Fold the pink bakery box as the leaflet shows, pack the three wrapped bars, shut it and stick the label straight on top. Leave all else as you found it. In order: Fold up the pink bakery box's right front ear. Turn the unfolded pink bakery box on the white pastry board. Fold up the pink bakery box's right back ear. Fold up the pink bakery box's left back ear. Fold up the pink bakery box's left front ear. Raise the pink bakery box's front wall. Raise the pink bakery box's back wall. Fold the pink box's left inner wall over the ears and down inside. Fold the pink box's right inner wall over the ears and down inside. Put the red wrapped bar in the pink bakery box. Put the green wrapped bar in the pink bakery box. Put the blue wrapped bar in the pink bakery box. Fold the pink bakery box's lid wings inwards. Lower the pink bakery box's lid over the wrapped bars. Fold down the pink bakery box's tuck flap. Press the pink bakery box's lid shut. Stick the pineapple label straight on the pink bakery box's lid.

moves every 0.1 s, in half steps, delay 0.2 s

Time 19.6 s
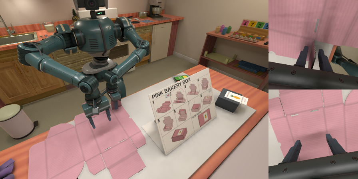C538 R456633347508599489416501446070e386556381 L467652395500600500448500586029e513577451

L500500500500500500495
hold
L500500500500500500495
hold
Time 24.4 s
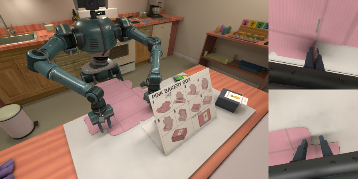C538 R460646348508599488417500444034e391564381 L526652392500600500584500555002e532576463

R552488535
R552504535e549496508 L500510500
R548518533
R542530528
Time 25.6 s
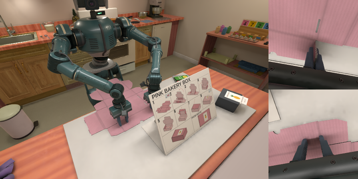C538 R481655362508599488417500444034e410568385 L526652392500600500584500555002e532576463

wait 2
R499498498
R498480497
R494460495
R482444486
R467440477
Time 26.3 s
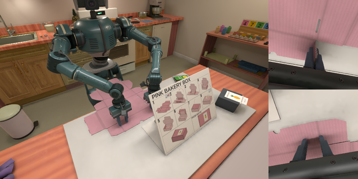C538 R480654362508599488417500444034e410568384 L526652392500600500584500555002e532576463

R458446469
R452456471
R445460497
R439464529
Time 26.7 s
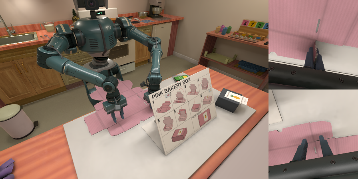C538 R474641358508599488417500444034e401560382 L526652392500600500584500555002e532576463

R423480551
R407496563e407476503
R401504568e402482510
R401506568e404492516
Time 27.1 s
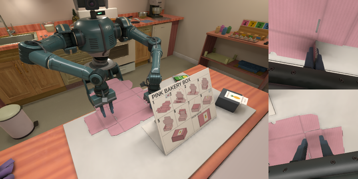C538 R462633361508599488417500444034e385554381 L526652392500600500584500555002e532576463

R401508568
R406506565
R420506554
R440506541
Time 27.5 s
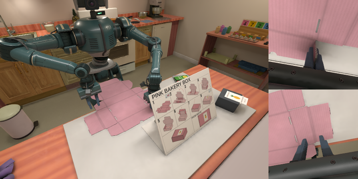C538 R438634378509599488417501444034e363552385 L526652392500600500584500555002e532576463

R467504523
R489502506
hold
hold
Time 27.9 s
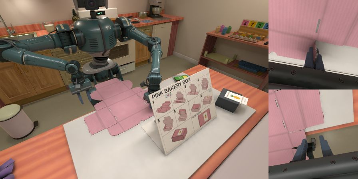C538 R425634388509599488417501444034e350555390 L526652392500600500584500555002e532576463

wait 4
R502502499
hold
hold
hold
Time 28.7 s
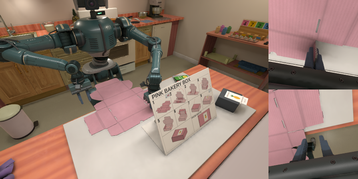C538 R425635388508599489417501444034e350555390 L526652392500600500584500555002e532576463

R511496504 L500508500500500500532
R520494510 L500500500
R513496507 L500470500
R504498502 L501430502
L498408507497490500500
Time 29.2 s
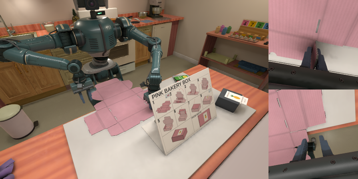C538 R427634389508599489417500444034e352554389 L526651392500600501584500555017e532576463

R500500500 L497408515497474500500
L496440534497446500500
L493480550497420500500
L492500559497408500500
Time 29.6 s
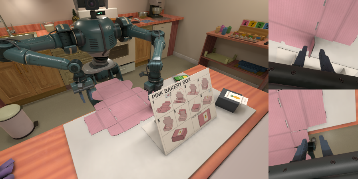C538 R427634389508599489417501444034e352554389 L526632394501600498575501567034e537566467

L493502560496406501500e535486549
Re504492499 L492500559494404502500e529482548
L491498560495404504500
L492500559495406504500
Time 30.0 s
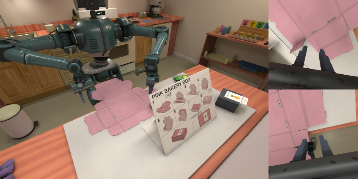C538 R427634389508599489417501444034e352554389 L524632408503600496515503599034e546563477

L492502559494406505500
L492500559492404503500
L491500560494404505500
L491500560494406505500e518494549
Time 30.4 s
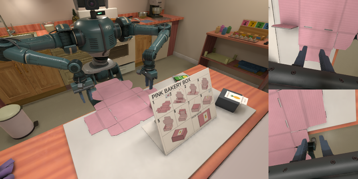C538 R427634389508599489417501444034e353553389 L522631421503600494446507584034e552561488

L492500559492406506500
L492502559492406506500
L492506559492406506500
L491508557492410509500
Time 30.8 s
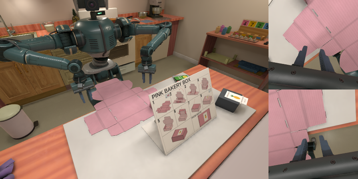C538 R427634389508599489417500444034e352554389 L520631434505599491404508527034e556560499

L493508553492414509500e508508547
L494508545492426506500e506506538
L494506535495444504500e503506523
L497504520497470502500
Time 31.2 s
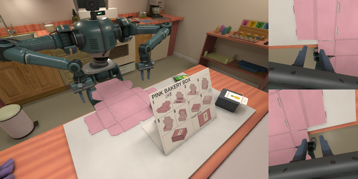C538 R427634389508599489417501444034e352554389 L519633445506599489405503468034e558562510

L499502506498490501500
hold
hold
hold
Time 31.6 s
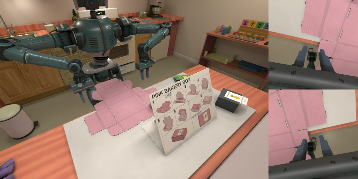C538 R427634389508599489417501444034e353553389 L518634450508599488417500444034e559563514

hold
R500498500
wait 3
R496526501 L480522487
R493552500500502500500e506532495 L461542475
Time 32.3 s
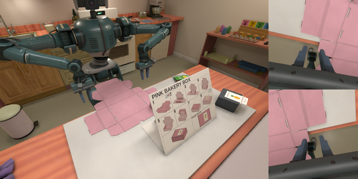C538 R427633389508599489417500444034e353553389 L518634450508599488417500444034e559563514

R492568499e504546495 L449556466
R492572499e511540494 L446560466500502500500
R494566499 L458562474
R498554501 L476560485
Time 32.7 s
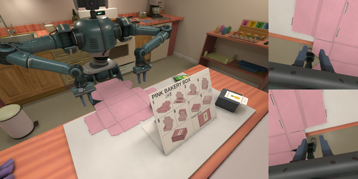C538 R426643389508599489417500445034e353559388 L511641445508599488417500445034e557568503

R501542502 L491550495e491522482
R500528500e506520498 L499534498e497506492
R499514498e500514500 L500518500e499506498
Re498506501 Le498512501
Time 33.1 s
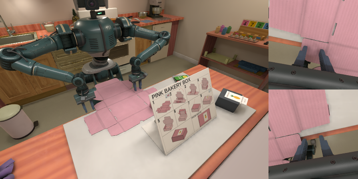C538 R425655389508599489417500445034e356564386 L505654442508599488416500445034e554575494

hold
hold
R500478500500500500536 L504510495
R500452500 L505508491
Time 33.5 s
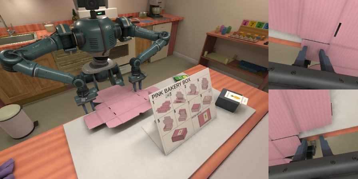C538 R425657389508599489417500445034e356566386 L505655442508599488416500445034e553576494

R506436501 L509506485
R512434503 L512504483
R535444506500500500500 L514502482
R560460512497500500500e557476479 L510500487
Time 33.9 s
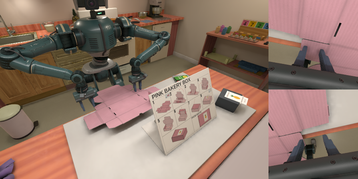C538 R426648390508599488417500445057e353563388 L505655441508599489416500445034e553575493

R576476517497500500500e581480474 L507498492
R580488519498500497500e586488477 L505490496
R581494521498500497500 L507470502
R580494522496500498500 L513450513
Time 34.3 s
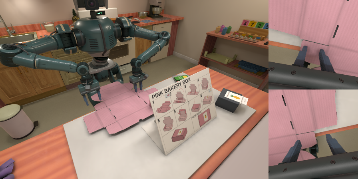C538 R437639392509599487417500445070e364558384 L506654439508599489416500445034e553575493

R573494520496500498500 L532446531
R565494516498500497500 L548450546
R554496514 L549460548
R543496513499500498500 L543470540
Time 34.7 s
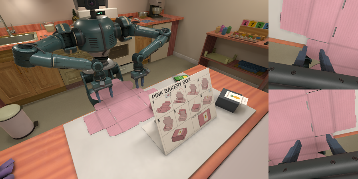C538 R455637396510598484417500445070e383558381 L510645442508599488416500445034e556570500

R525498506 L524482522
hold
L500500500
hold
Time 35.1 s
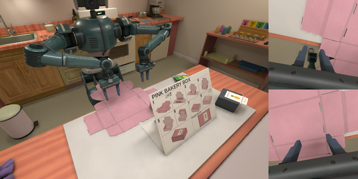C538 R464636399511598483417500445070e392558381 L518638451507599488416499445034e559566514

R500506500 L502506499
R499532496500502500500e504512499 L504530495500502500500e500508490
R497562492500504500500e507526500 L505554491500504500500e497516482
R497574492500504500500e509540498 L505564491500504500500
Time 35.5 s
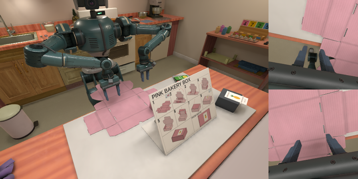C538 R464637398511598483417500445070e392558381 L519639450508599488416500445034e559566514

R498572494 L504562495
R499558498500502500500 L500550497
R500540500 L499534498
R500520500 L490518493
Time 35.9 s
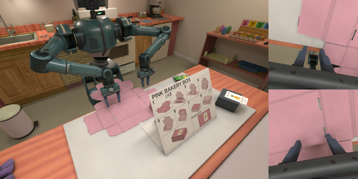C538 R463652397511598483415500447070e394566381 L519652449507599488415500447034e558571511

L482508486
R500520500 L480500487
L485492491
L486480488500502503500
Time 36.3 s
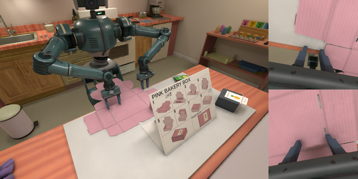C538 R463655397510598482415499447070e395568381 L519655448509599488415501447033e558573508

L483468488
L477460483
L471458479
L459458473
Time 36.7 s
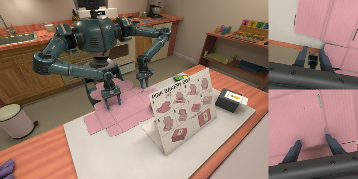C538 R463655397510598482415499447070e395568381 L517652448509599489415502447033e558572507

L448462465e489482450
Re503504500 L437478457
L434498457
L444504463
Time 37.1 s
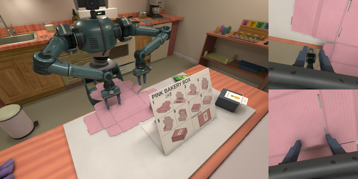C538 R463655397510598481415499447070e395568381 L512641444509599488415501447034e557567501

L448516469
L455528471
L466538476
L477542483
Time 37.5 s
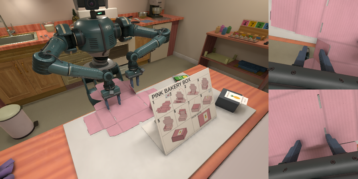C538 R463655397510598482415499447070e396567381 L498643436508599488415501447034e551569486

L487540490
L494532495
L498524497
hold
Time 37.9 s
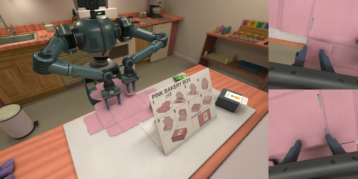C538 R463655397510598482415499447070e396567381 L493650432508599488415501447034e547575480

L499514498
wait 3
L502510499
L503492500
R500512500 L508470504
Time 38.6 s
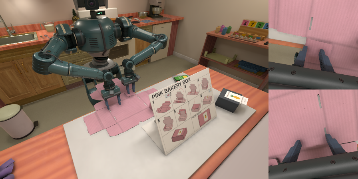C538 R463655397510598482415499447070e396567381 L492653432508599487415500447034e546576480

R500476500 L521448511
R494436499 L536438518500500500500
R471416495 L545444526e529458551
R437428487503500500500 L545454526
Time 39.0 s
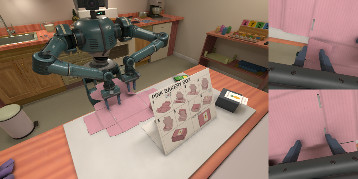C538 R463653397510598483415499447070e395566381 L494646433507599488415500448034e548573482

R411454480504500502500e397466504 L523452497
R396478476505500504500e387480514 L496450458499500498500
R393488476505500504500e383494522 L479468420498500497500
R397488478505500504500e383500532 L470490399495500496500
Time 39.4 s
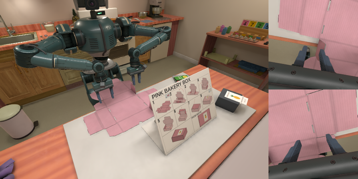C538 R451638394510598484415500447070e379558381 L502635436507599488415499448034e553565491

R414488480e406502535 L470500392495500496500
R433492486502500503500e430506531 L472504398496500498500
R464496492 L476502413496500498500
L480502432496500498500
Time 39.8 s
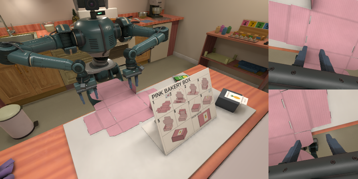C538 R429635390508599488415501447070e354557388 L497630416510598485415500448034e545563475

L490502460496500498500
R502500499
hold
hold
